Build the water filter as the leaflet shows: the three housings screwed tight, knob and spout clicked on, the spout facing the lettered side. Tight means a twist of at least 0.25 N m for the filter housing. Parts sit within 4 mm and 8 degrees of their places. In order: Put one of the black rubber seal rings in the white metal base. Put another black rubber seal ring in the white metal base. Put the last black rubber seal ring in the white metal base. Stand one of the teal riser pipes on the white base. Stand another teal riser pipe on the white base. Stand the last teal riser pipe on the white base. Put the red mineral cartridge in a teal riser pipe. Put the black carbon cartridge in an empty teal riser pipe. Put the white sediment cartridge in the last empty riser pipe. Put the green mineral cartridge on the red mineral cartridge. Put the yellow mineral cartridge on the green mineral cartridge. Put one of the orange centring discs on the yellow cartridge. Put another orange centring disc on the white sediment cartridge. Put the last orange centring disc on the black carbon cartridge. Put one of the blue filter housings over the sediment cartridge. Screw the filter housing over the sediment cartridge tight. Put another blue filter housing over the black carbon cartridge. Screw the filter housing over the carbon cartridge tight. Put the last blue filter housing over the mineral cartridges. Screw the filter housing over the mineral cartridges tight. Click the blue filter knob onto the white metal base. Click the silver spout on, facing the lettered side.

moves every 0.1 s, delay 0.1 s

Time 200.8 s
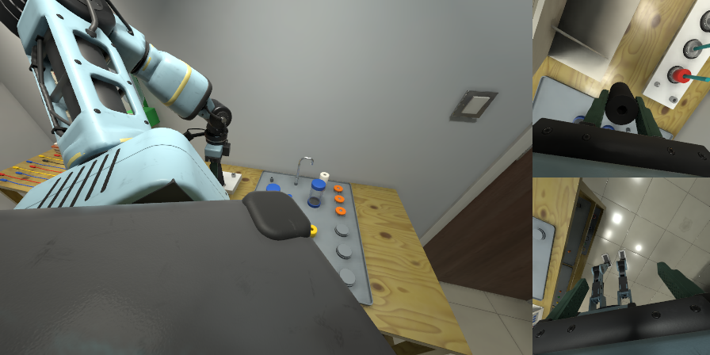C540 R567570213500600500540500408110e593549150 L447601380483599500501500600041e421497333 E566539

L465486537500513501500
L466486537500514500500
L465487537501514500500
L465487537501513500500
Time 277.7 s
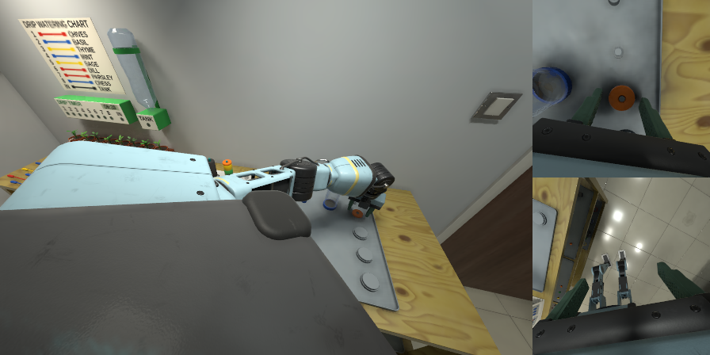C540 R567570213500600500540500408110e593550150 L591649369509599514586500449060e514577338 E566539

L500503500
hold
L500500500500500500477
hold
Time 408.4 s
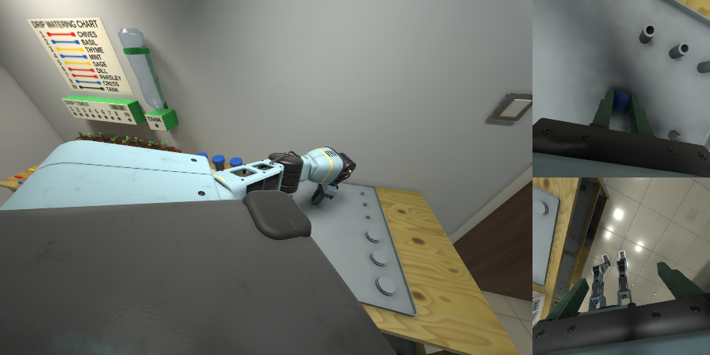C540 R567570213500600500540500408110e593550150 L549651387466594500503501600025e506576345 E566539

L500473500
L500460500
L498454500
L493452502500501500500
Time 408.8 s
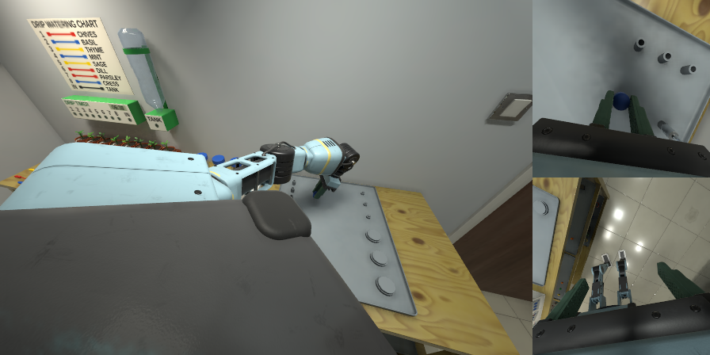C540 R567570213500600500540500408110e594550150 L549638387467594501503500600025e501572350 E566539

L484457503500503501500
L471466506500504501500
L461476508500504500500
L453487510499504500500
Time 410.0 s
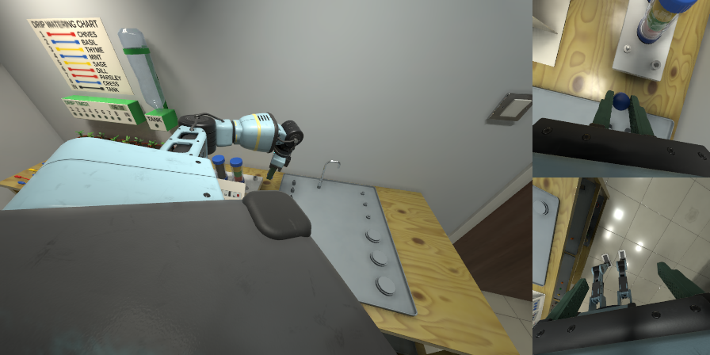C540 R567570213500600500540500408110e594550150 L496623398467594508520499598025e447557363 E566539

L452513510499504500500
L458517509499504500500
L466519507500503500500
L478519505501502500500
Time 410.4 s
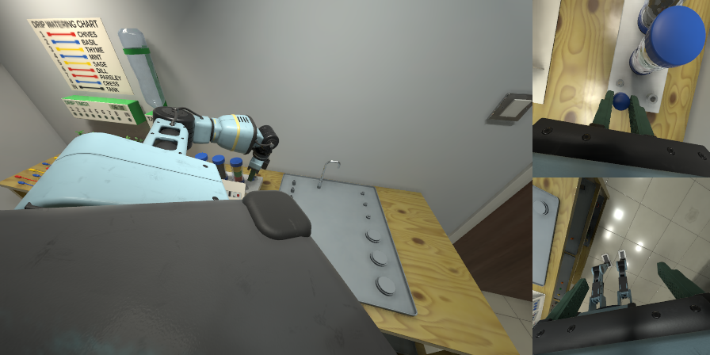C540 R567570213500600500540500408110e594550150 L476629403468594509526500596025e433551360 E566539

L488517503500502500500
L495511501
L499504500
hold
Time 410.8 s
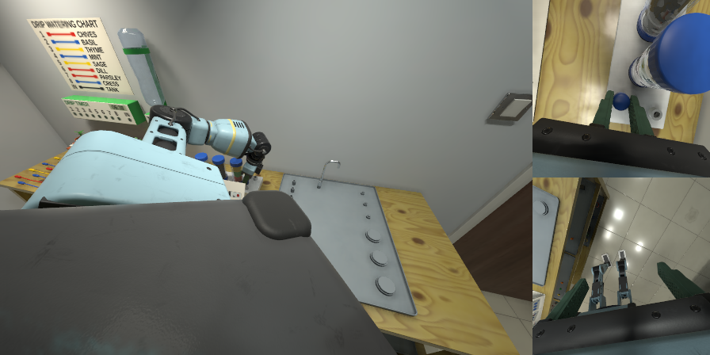C540 R567570213500600500540500408110e593550150 L471635404468594510528500596025e431551359 E566539

hold
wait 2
L500502500
L500505499
L500506499
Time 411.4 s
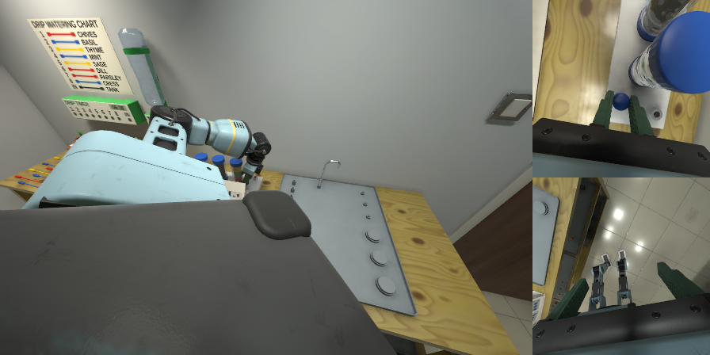C540 R567570213500600500540500408110e593550150 L471636404468594510528500596025e431551359 E566539

L501505499
L501505500
L500505500
L500505500
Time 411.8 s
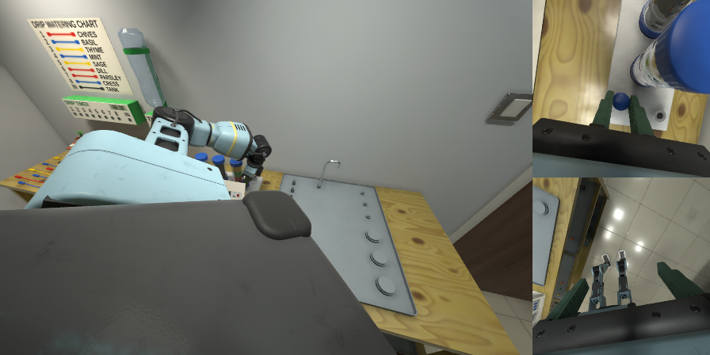C540 R567570213500600500540500408110e593550150 L471638404468594510528500596025e432552359 E566539

L500506500
L500506500
L500505500
L500505500
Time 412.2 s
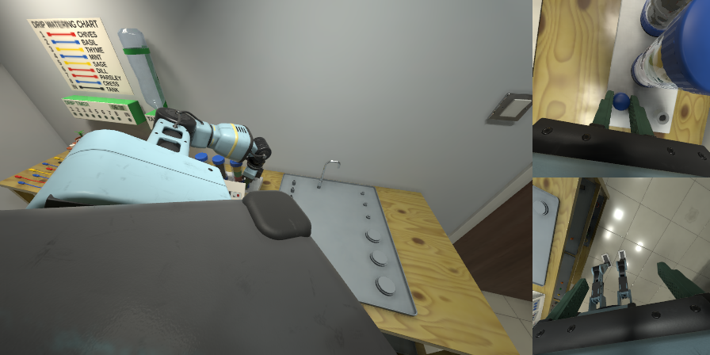C540 R567570213500600500540500408110e594550150 L471641404468594510528500596025e433552360 E566539

L500504500
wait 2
L500500500
hold
L500501500
L500503500
L500505500
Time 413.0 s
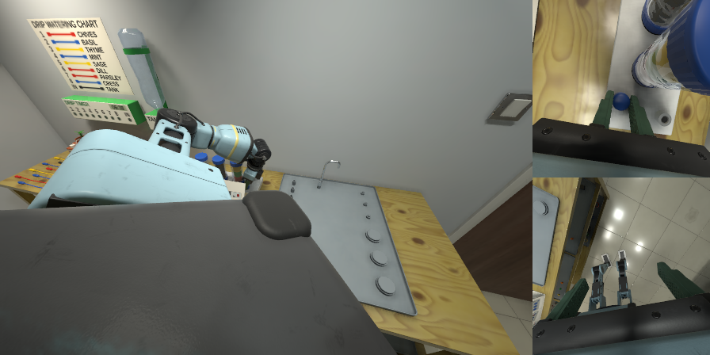C540 R567570213500600500540500408110e593550150 L471642404468594510528500596025e433553360 E566539

L500507500
L500508500
L500509500
hold
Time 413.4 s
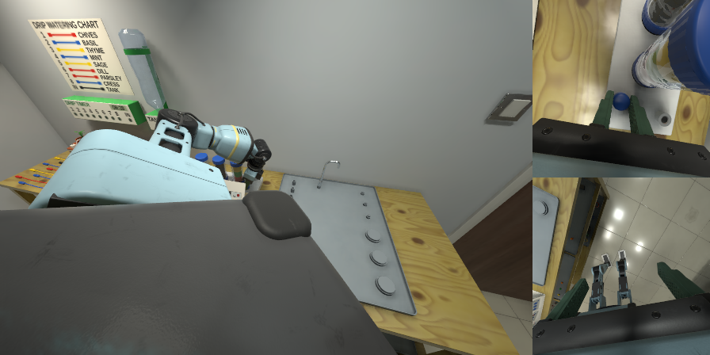C540 R567570214500600500540500408110e594550151 L471642404468594510528499596025e434553360 E566539

hold
L500507500
L500504500
L501502500
L501499500
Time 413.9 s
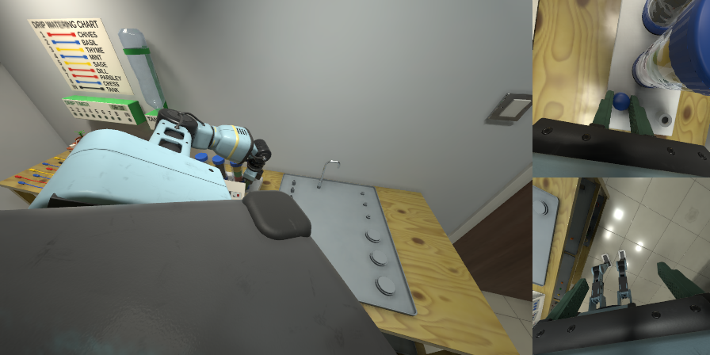C540 R567570213500600500540500408110e593550150 L471642404468594510528500596025e433553360 E566539

L501498500
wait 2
L501499500
L501500500500500500513
hold
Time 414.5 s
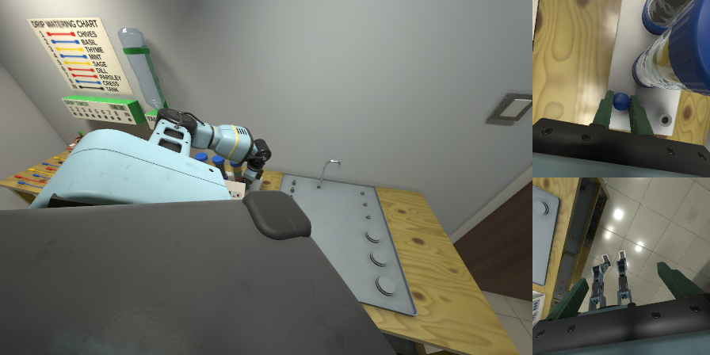C540 R567570213500600500540500408110e594550150 L471642403468594510528500596025e433553360 E566539

L500500500
hold
hold
hold
hold
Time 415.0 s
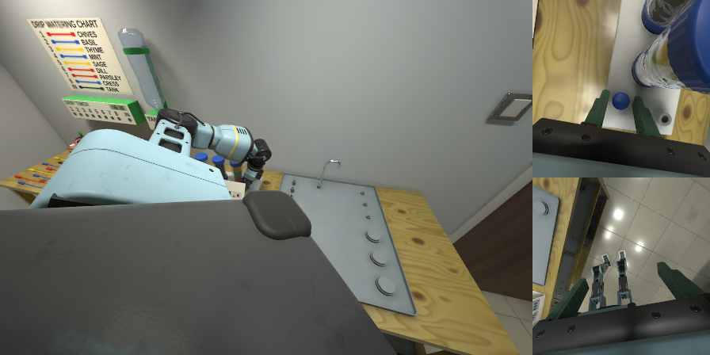C540 R567570213500600500540500408110e594550150 L471642404468594510528500596038e433553360 E566539

L500488500
L500473500
L500460500
L500454500
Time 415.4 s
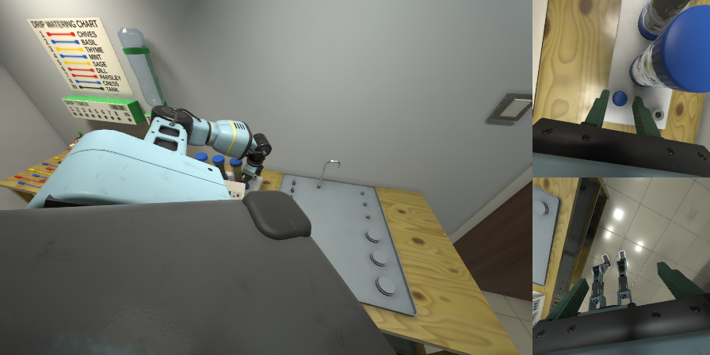C540 R567570213500600500540500408110e593550150 L471635403468594510528500596038e431551359 E566539

L500452500
L500456500500500500500
L500464500
L500474500e495499498
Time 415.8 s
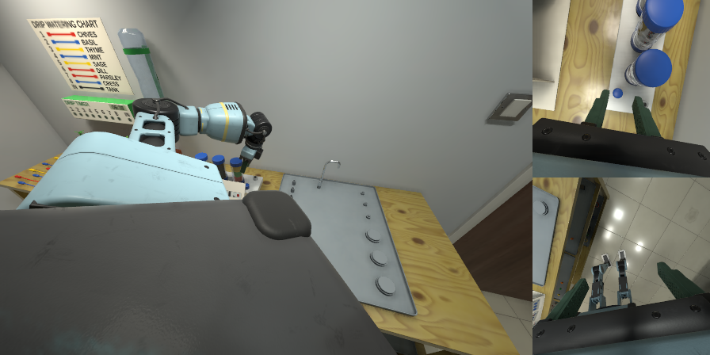C540 R567570213500600500540500408110e594550150 L471614404468594510528499596038e426545357 E566539

L500486500
hold
hold
hold
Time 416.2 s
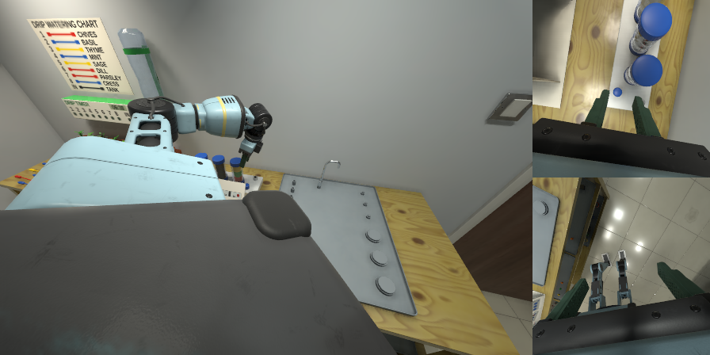C540 R567570213500600500540500408110e594550150 L471609403468594510528500596038e425545356 E566539

L500500500
B502499495
B509495481
B518491463
B524487451
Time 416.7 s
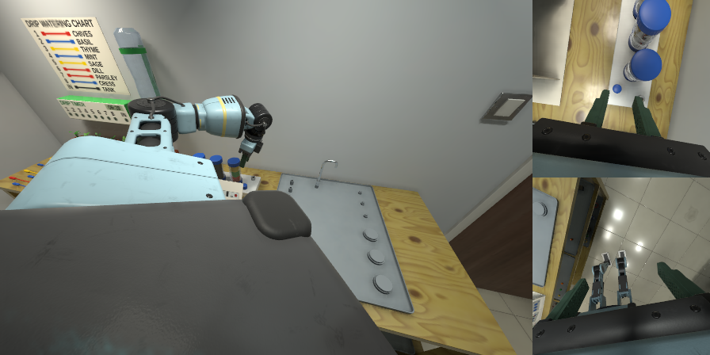C540 R567570213500600500540500408110e595550150 L472609404468594510528499596038e426545356 E566539

B526486447
B523487454
B515492469
B506497487
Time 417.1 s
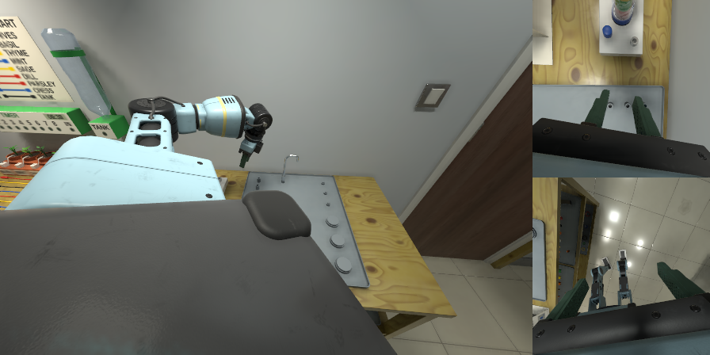C540 R567570213500600500540500408110e593550150 L471609403468594510528500596038e424545356 E566539

hold
hold
hold
hold
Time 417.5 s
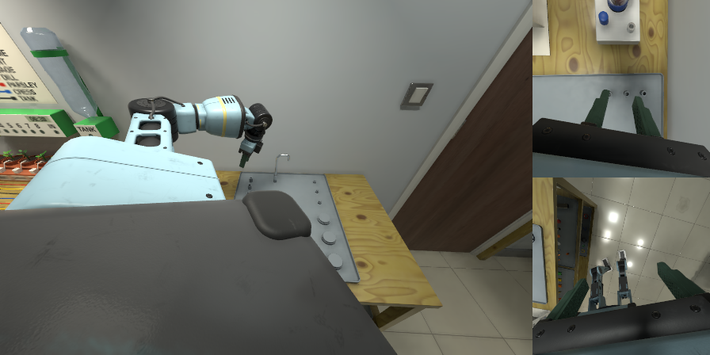C540 R567570213500600500540500408110e594550150 L471609403468594510528500596038e425545356 E566539

hold
hold
hold
hold
